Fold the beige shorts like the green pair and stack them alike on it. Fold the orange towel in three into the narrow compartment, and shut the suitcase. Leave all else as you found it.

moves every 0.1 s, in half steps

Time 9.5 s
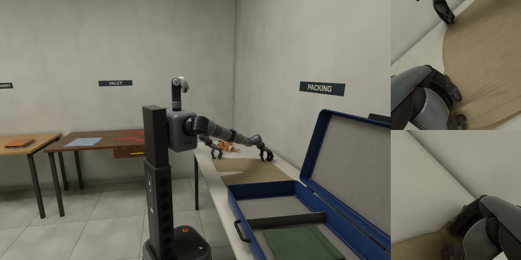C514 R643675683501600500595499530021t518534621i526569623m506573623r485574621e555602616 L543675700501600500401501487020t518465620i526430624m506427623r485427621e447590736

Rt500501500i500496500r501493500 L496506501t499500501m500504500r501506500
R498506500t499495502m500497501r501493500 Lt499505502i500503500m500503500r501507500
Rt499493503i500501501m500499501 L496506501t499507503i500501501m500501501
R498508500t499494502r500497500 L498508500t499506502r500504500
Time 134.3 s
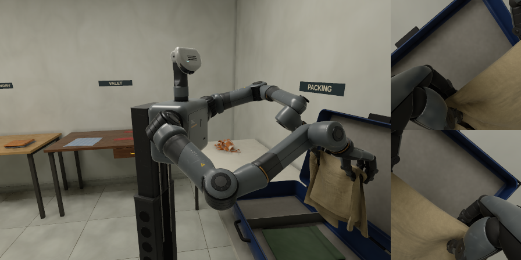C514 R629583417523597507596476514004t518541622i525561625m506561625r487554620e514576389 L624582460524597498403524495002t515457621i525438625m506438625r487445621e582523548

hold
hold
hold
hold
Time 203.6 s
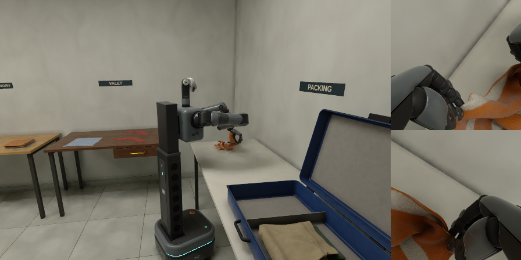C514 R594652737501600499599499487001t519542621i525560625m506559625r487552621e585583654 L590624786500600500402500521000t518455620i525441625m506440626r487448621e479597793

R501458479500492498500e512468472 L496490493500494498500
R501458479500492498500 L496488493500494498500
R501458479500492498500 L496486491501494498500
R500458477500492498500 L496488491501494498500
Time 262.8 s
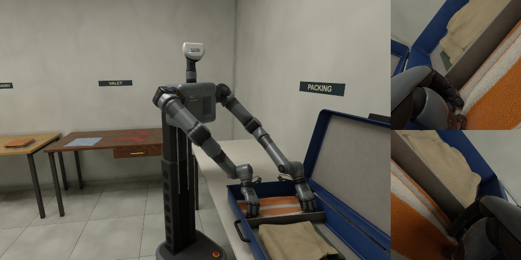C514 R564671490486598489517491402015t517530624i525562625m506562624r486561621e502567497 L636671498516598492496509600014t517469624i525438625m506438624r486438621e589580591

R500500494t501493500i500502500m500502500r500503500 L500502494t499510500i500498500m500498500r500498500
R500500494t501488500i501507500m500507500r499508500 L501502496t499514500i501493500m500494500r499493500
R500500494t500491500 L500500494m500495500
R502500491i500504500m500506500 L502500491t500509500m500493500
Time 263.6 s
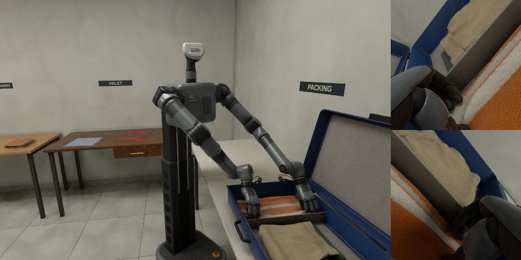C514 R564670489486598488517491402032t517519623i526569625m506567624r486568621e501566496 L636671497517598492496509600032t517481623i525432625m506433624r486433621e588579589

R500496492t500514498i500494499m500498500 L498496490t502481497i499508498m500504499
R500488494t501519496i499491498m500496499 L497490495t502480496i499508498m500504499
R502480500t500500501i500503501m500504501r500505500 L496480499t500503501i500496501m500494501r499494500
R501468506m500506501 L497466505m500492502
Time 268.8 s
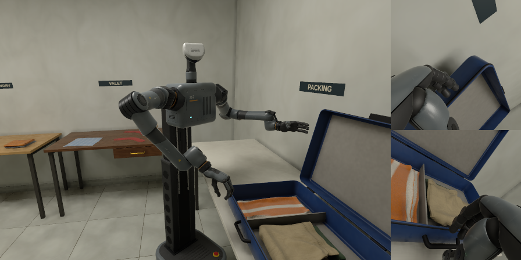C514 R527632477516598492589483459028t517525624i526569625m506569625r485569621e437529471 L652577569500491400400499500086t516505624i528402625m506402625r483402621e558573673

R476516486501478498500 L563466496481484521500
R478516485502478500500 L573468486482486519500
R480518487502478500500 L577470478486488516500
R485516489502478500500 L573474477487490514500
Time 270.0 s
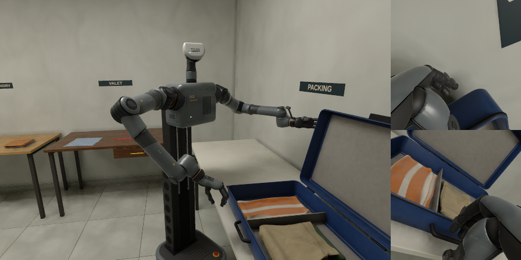C514 R521638472516599496596483480028t517525624i526569625m506569625r485569621e426534475 L674567563515477404402481489091t516507624i529399625m506399625r483400621e580562668

hold
L500500500
hold
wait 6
L502500500t501501500i500499500m500498500r500498500
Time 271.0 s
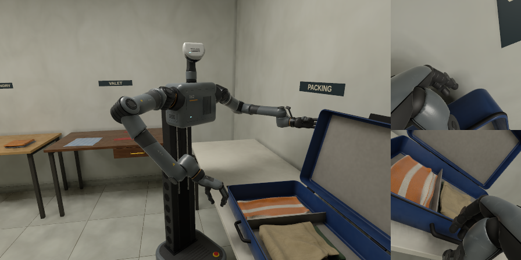C514 R521637472516599496596483480028t517525624i526569625m506569625r485569621e426534475 L674567563515477404402481489091t516507624i529399625m506399625r483400621e580562668

L506502499499500502500
L510502498
L510502498500500502500t500502500i500498500m500498500r500498500
L509502496500500502500
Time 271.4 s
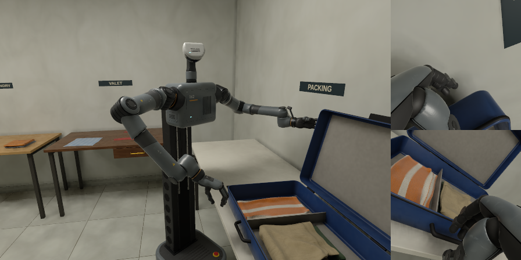C514 R521638472516599496596483480028t517525624i526569625m506569625r485569621e426534475 L676567563515477404403479490096t517509623i529397625m506397625r482397621e581562667

L509502496
L509502496
L509502494500500502500
L506502490
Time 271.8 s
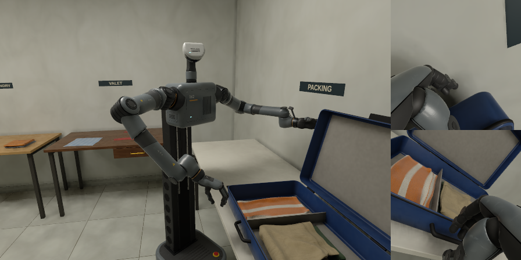C514 R521637472516599496596483480028t517525624i526569625m506569625r485569621e426534475 L678568561515477404403478490096t517510623i529398625m506396625r482396621e583561665

L506500490
L506500490
L506500490
L504502491
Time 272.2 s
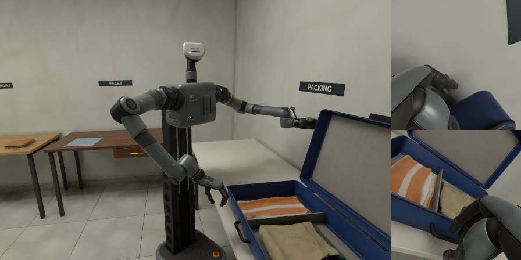C514 R521637472516599496596483480028t517525624i526569625m506569625r485569621e426534475 L679568559515477404403478490096t517510623i529398625m506396625r482396621e585561664

L504502491
L501500489
L501498489
L501500489
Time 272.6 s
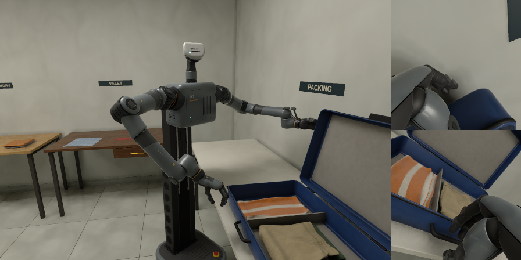C514 R521637472516599496596483480028t517525624i526569625m506569625r485569621e426534475 L680568557516477404403478490096t517510623i529398625m506396625r482396621e586561662

L501500489
L501500487
L501500487
L501500489
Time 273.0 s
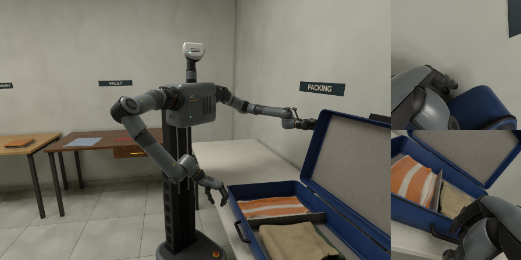C514 R521638472516599496596483480028t517525624i526569625m506569625r485569621e426534475 L680568554515477404403478490096t517510623i529398625m506396625r482396621e588561661

L501498489
L501498489
L501500489
L501500487
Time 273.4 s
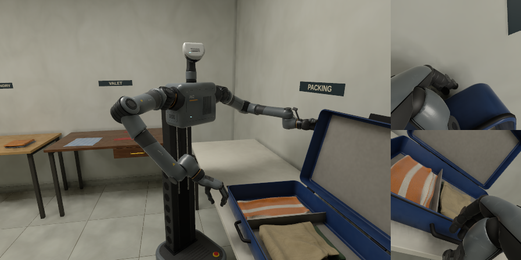C514 R521637473517599496596483480028t517525624i526569625m506569625r485569621e426534475 L680568552515477404403478490096t517511622i529398625m506396625r482396621e589560660

L502500485
L502502485t500498501
L503502487t500497501
L505502486
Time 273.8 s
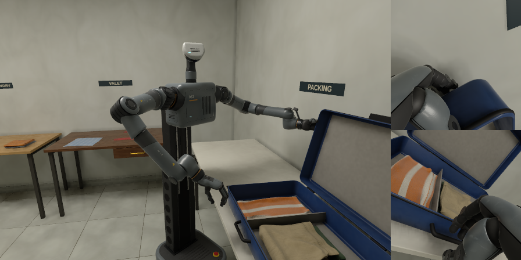C514 R520637473517599496596483480028t517525624i526569625m506569625r485569621e426534475 L680568550515477404403478490096t517514622i529398625m506396625r482396621e590560658

L502502500500500500500t499494502
L503502503t499493502
hold
Lt499494502
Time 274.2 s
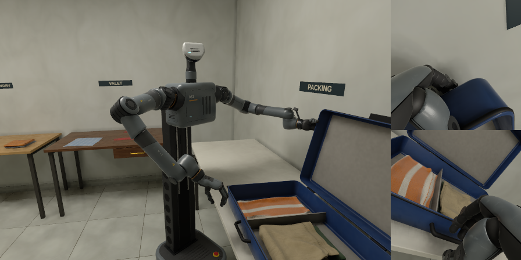C514 R520637472517599496596483480028t517525624i526569625m506569625r485569621e426534475 L680568550515477404403478490096t517510623i529398625m506396625r482396621e590560658

hold
hold
L500500498500498498500i500500499
L491498496499500496500t500495502r500505500
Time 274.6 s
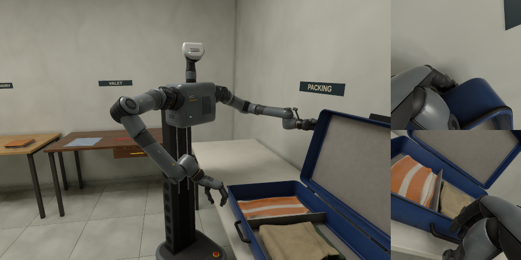C514 R520637473517599496596483480028t517525624i526569625m506569625r485569621e426534475 L679568550515476404403479490094t516509623i528400625m506396625r482397621e590560658

L482496494500502494500t501492502i500502501m500501500
L474492494500502492500t500489502i500503501m500503500r500505500
L464488495499502490500t500488502i500505501m500504500
L457486494501504487500
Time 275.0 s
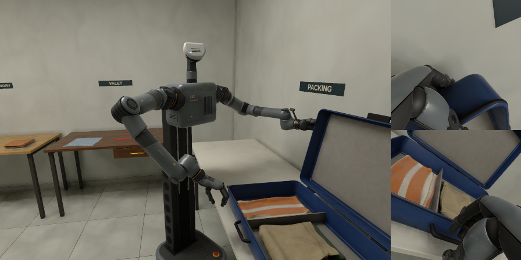C514 R521638472516599496596483480028t517525624i526569625m506569625r485569621e426534475 L674566549512476404402485491085t516501625i529399625m506399625r483402621e587563660

L452486491502504485500t500494501
L452488491500504485500t501497501i500505501m500499500
L455488493500504485500t501500501i500504501
L459490492500502485500t501501500i500502501m500498500
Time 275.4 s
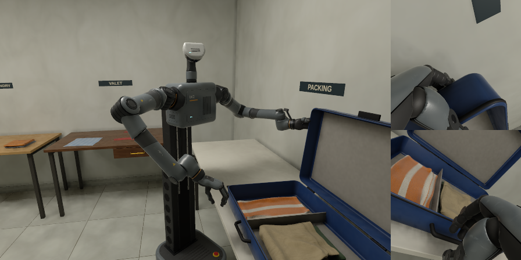C514 R521637473516599496596483480028t517525624i526569625m506569625r485569621e426534475 L664564548507476403400495494084t517501625i528400625m506399625r483402621e582568662

L465492492501502487500t501502500
L469494493501502489500t500502500
L478496493t500499500i500504501
L486498495501502496500t500496501i500504501
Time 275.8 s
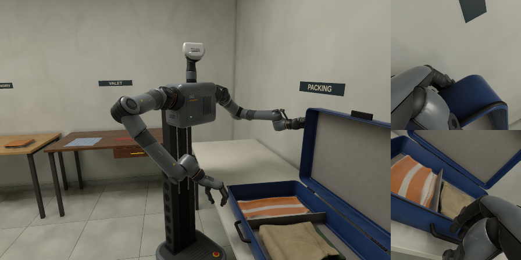C514 R521637473516599496596483480028t517525624i526569625m506569625r485569621e426534475 L659563547505476403400501494086t517502625i528401626m506398625r483402621e578572662

Lt500497501
Lt500507499i500497499r500496500
Lt500509498i500496499
Lt500509498i500496499
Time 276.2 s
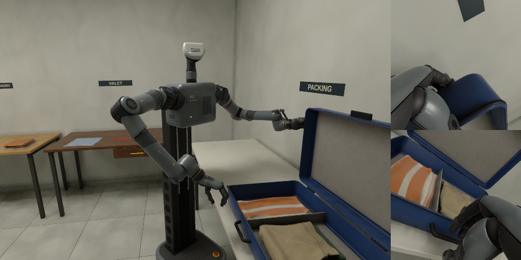C514 R521637472516599496596483480028t517525624i526569625m506569625r485569621e426534475 L658563547504476403400502495092t517507624i529398625m506398625r483399621e577573662

Lt500503499i500497499
Lt500501500m500499500r500499500
L492498500
L483496498501502498500
L472496497500504494500
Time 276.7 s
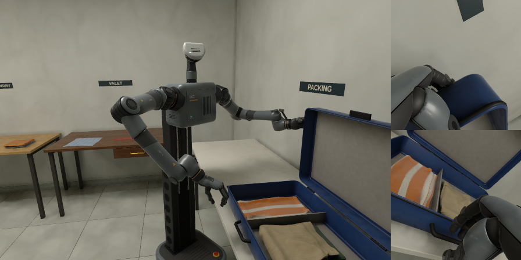C514 R521638472516599496596483480028t517525624i526569625m506569625r485569621e426534475 L657563547504477403400503496095t517509623i529397625m506398625r482398621e577572662

L464496497501504489500
L455498493501504487500
L450498492502504485500
L444500492502504483500
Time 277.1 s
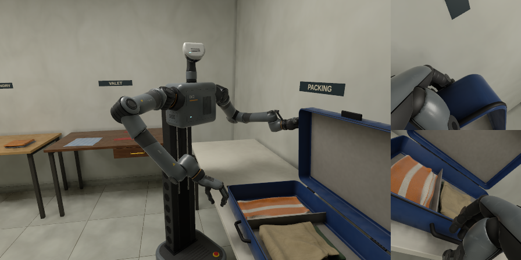C514 R521637473516599496596483480028t517525624i526569625m506569625r485569621e426534475 L648563546499478403401511499095t517509623i529397625m506397625r482398621e569579662

L440502491501506481500
L437504489503506479500i500499499
L437506489503506479500
L437508489503506481500
